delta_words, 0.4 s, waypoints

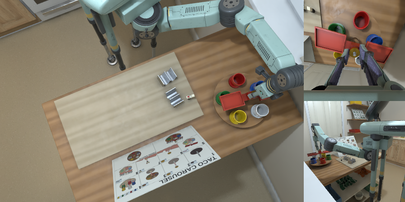R 433 923 192, -1 100 1, 86 1 52, 28. Base. Camera 1120, 0 99 17, 100 0 0

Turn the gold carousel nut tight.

R ccw 11 open 10 B500500500
